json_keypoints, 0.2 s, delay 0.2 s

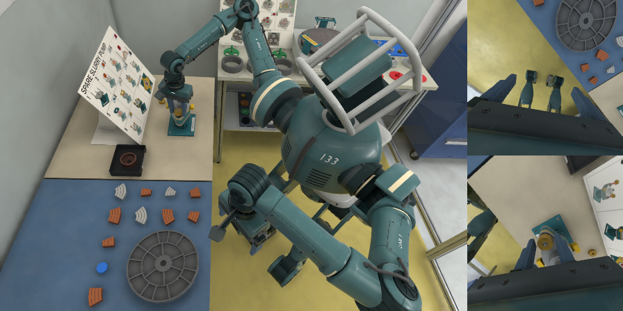R 273 -478 140, 0 1 -100, 61 -79 -1, 38. L 413 56 247, 0 0 -100, 0 -100 0, 110. Base. Camera 627 235 889, -42 -45 -79, -79 61 8
{"right": {"points": [273.1, -479.2, 259.9, 254.9, -455.1, 140.2, 290.1, -501.3, 139.6]}, "left": {"points": [413.1, 56.0, 367.3, 413.3, -9.1, 247.4, 413.0, 120.9, 247.3]}, "base": [0.0, 0.0, 0.000]}

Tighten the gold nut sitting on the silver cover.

{"right": {"points": [273.7, -479.3, 259.8, 243.5, -479.3, 140.1, 301.6, -478.6, 139.6]}, "left": {"points": [413.0, 55.7, 367.3, 413.2, -9.4, 247.3, 413.0, 120.6, 247.2]}}
